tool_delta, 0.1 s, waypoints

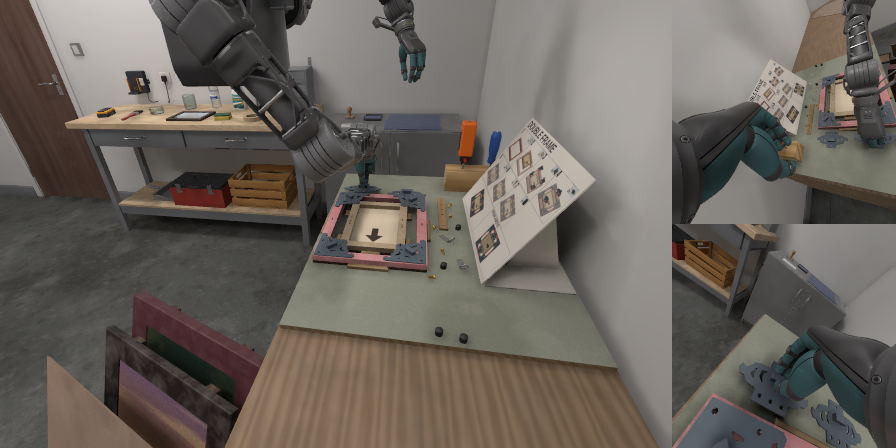R 70 506 1103, 0 100 0, 21 0 98, 7, tips 15 34 124, 23 56 125, 7 56 125, -10 41 57. L 231 195 1238, 1 100 0, -40 0 92, 25, tips 15 -27 124, 23 -66 126, 6 -67 126, -10 -40 66. Base. Camera 1392, -2 52 86, 100 5 0

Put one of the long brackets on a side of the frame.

R477469463500500524493t501515495i499492497m499494497r500500499 L500500499500500500501t500500501i500499500m500500500r500500500 B500500500
